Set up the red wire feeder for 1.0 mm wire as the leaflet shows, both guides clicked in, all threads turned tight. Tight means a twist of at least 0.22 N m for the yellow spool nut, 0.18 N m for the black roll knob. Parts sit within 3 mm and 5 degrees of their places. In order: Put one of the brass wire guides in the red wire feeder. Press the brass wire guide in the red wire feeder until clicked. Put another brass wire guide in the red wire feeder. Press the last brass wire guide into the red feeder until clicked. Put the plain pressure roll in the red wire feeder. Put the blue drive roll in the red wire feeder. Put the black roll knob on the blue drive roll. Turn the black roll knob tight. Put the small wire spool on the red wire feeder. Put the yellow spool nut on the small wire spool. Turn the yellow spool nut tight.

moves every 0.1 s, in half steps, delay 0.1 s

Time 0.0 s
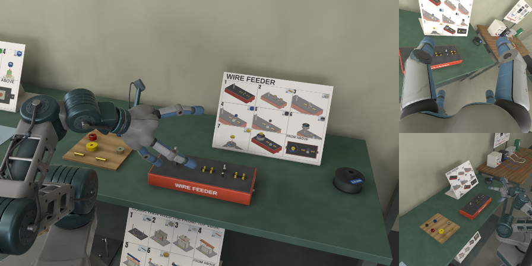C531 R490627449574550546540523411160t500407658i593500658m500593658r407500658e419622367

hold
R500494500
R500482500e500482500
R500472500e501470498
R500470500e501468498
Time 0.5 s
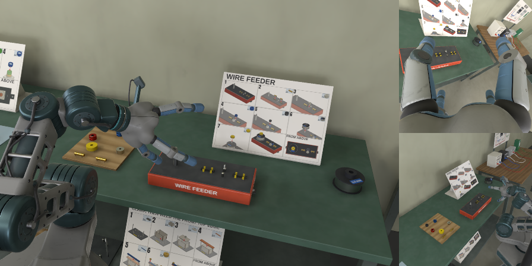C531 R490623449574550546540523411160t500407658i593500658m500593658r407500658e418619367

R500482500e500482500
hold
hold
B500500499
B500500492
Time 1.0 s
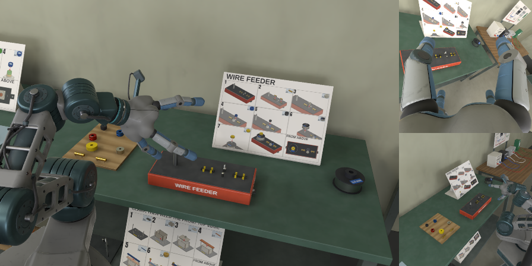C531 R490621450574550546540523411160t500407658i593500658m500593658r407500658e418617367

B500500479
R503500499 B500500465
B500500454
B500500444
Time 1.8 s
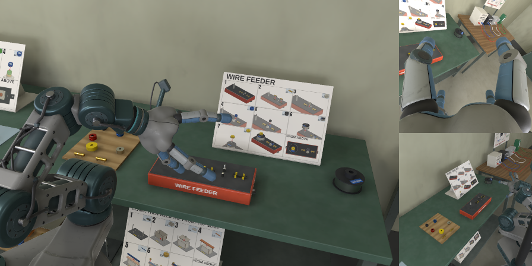C531 R508621428583550524514523404160t500407658i593500658m500593658r407500658e417617367

B500500424
B500500427
B500500432
B500500440
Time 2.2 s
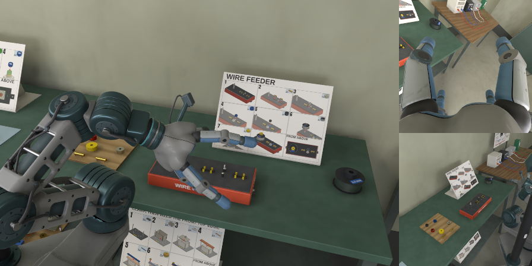C531 R518621406587550505493523403160t500407658i593500658m500593658r407500658e416617368

B500500449
B500500460
R499500502 B500500471
B500500484
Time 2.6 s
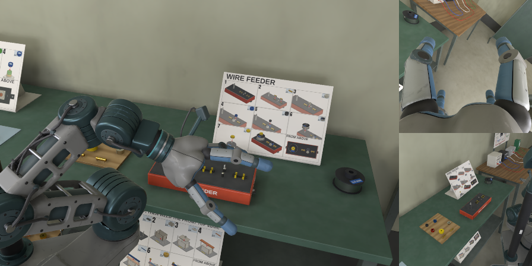C531 R522621392586550493479523405160t500407658i593500658m500593658r407500658e415617369

R499500502 B503500495
B513500501
B528500502
B541500501
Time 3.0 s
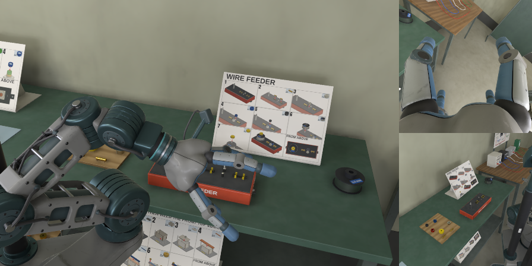C531 R525620391586550491477523405160t500407658i593500658m500593658r407500658e421617370

B551500500
B556500500
B556500500
B550500500
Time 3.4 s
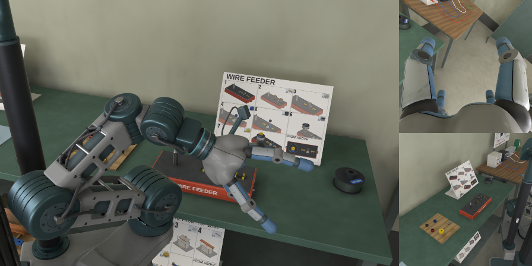C531 R548621397586550491477523405160t500407658i593500658m500593658r407500658e443617376

B541500500
B528500500
B513500501
B503500504
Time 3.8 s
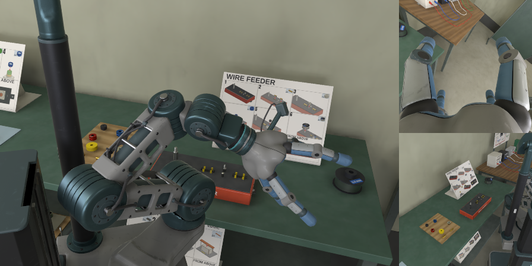C531 R563621402586550491477522405160t500407658i593500658m500593658r407500658e456617380

B502500512
B504500523
B506500533
R499500502 B508500541
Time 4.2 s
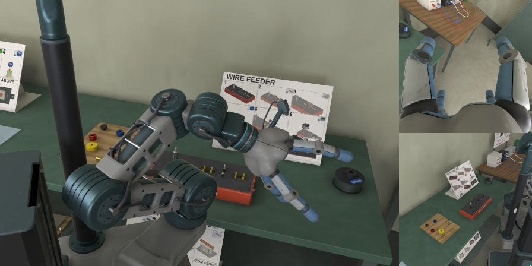C531 R563621407587550495481523404160t500407658i593500658m500593658r407500658e458617380

B509500549
B511501556
B512501563
B514501568
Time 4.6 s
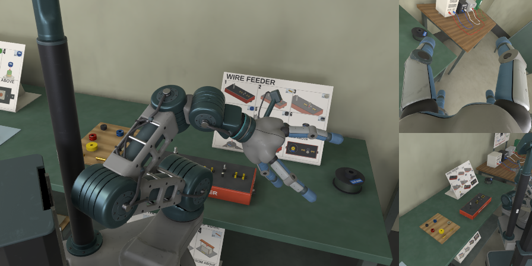C531 R562621424586550509497523403160t500407658i593500658m500593658r407500658e462617381

B515501572
R499500502 B515501576
B515501580
B516501582
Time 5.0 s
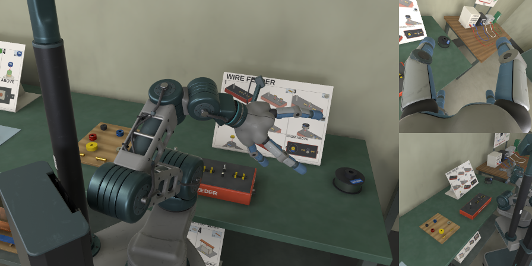C531 R556621448582550527518523404160t500407658i593500658m500593658r407500658e469616385

B517501582
B517501580
B516501579
B515501576
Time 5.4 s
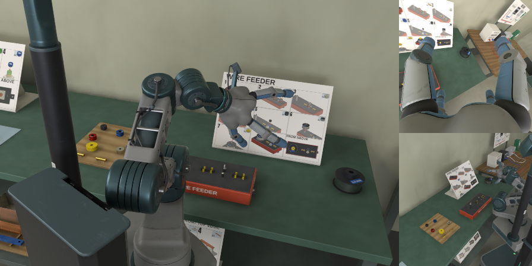C531 R544621473573550546541523412160t500407658i593500658m500593658r407500658e475616390

B514501572
B513501566
B512501560
B511501552
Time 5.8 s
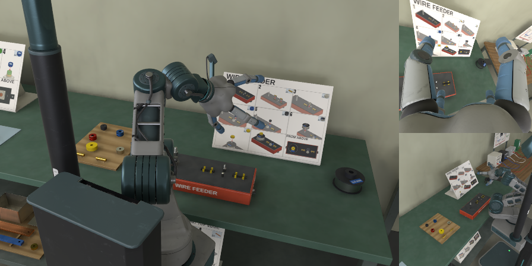C531 R529621491562550561559523422160t500407658i593500658m500593658r407500658e479616394

B509501544
R503500499 B507501536
B505501528
B504501518
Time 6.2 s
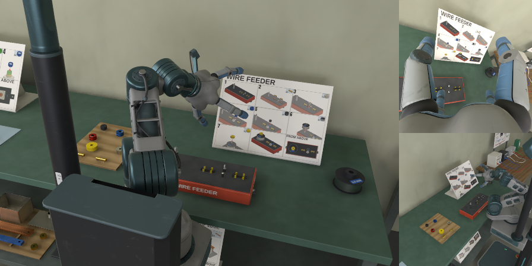C531 R519621500553550568568523430160t500407658i593500658m500593658r407500658e481617398

B502501508
B505501502
B513501500
R501500503 B517501498
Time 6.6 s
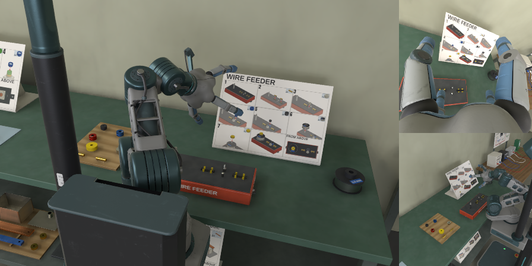C531 R516621502551550570570523432160t500407658i593500658m500593658r407500658e482617400

B512500496
hold
hold
hold
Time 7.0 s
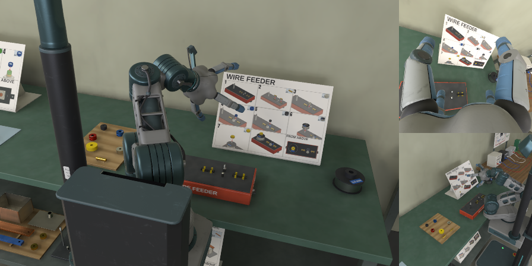C531 R518621506552550569569523432160t500407658i593500658m500593658r407500658e482617403

hold
hold
R489500511495494496500t500502500i498500500m500498500r502500500 B500500500
R477500525490488492500t500512500i488500500m500488500r512500500
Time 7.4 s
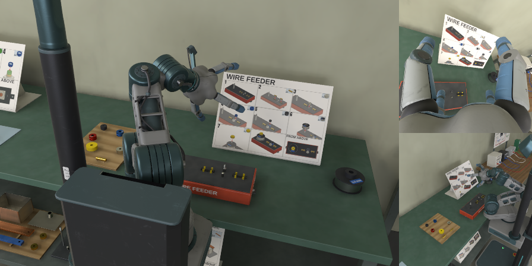C531 R518621507552550570570522432160t500407658i593500658m500593658r407500658e482616404

R464500537485480490500
R457502543481476488500t500511500i489500500m500489500r511500500
R451504548480474486500t500511499i490500499m500490499r510500499
R449508549478472485500t500511500i489500500m500489500r511500500
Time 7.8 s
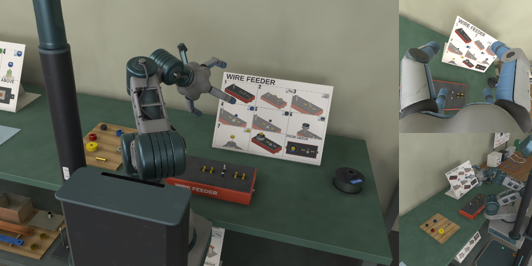C531 R510621515546554570580508441142t500420658i581500658m500581658r419500658e483608409

R445512547478472485500t500511500i489500500m500489500r511500500
R447516544479472488500t500512500i489500500m500489500r511500500
R445518543479470488500t500512500i489500500m500489500r511500500
R445518541479470488500t500511500i489500500m500489500r511500500
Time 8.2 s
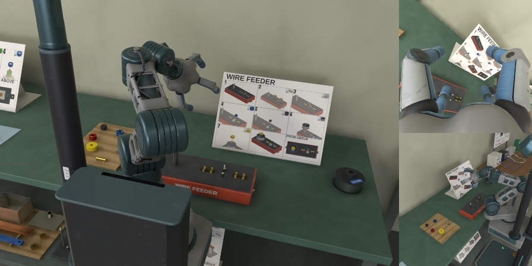C531 R499624524538561569591491459114t500435658i568500658m500568658r432500658e483599417

R444522538481472488500t500512500i489500500m500489500r511500500
R441526535480470490500t500512500i489500500m500489500r511500500
R440528533478470489500t500512500i488500500m500488500r512500500
R443530531478470489500t500512500i488500500m500488500r512500500
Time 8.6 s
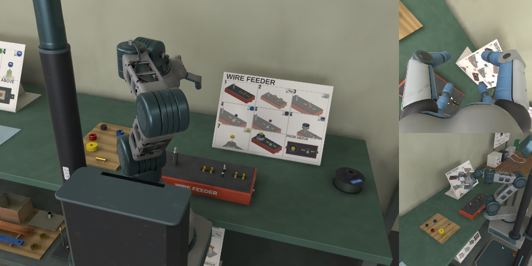C531 R486629532529569566596478481087t500450658i555500658m500555658r445500658e483592426

R439534530480470490500t500512500i488500500m500488500r512500500
R440536526480470490500t500506500i487500500m500487500r513500500
R440538522480470490500t500505500i494500500m500494500r506500500
R439540519479470492500i494500500m500494500r506500500
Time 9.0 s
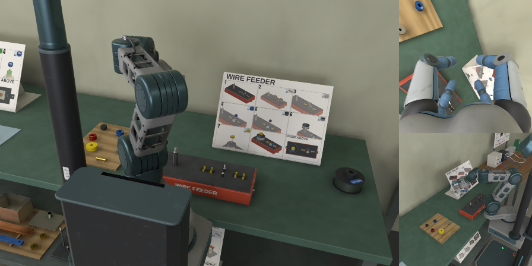C531 R475636538522576561595470503063t500461658i543500658m500543658r457500658e481588433

R440542515479470492500t500504499i496500499m500496499r504500499
R441544514479470492500t500506498i490500497m500490497r510500497
R440544511479468494500t500499500i498500500m500498500r502500500
R441546507479468494500t500498500
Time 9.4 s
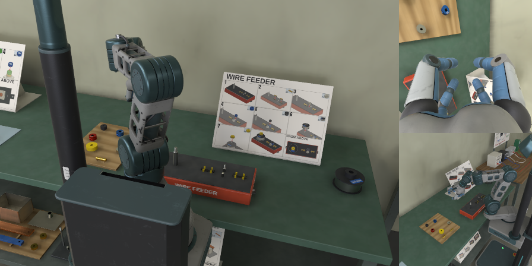C531 R460646541515584552589466531049t500467656i534500657m500534656r466500657e477583445

R443548504479468494500t500497501i503500501m500503501r497500501
R442550499481470495500
R441552496480470496500
R443552493478468496500
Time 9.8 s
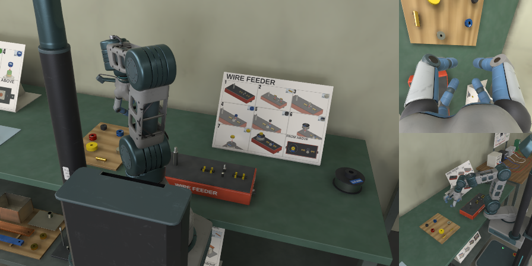C531 R448657541509591541577468555054t500464657i536500657m500536657r464500657e472580455

R446552490478468496500
R447554486480470496500
R447554482479470498500
R448556480477470499500
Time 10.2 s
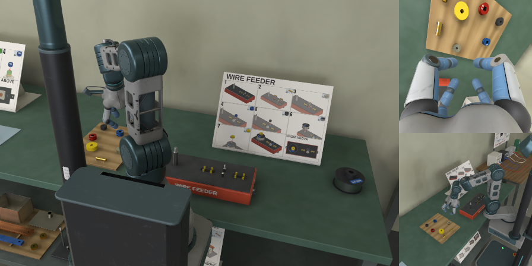C531 R436668539504596527562476575054t500464657i536500657m500536657r464500657e466580464

R451556477477470499500
R453554473478470500500
R456552470478470500500
R460550471480472501500
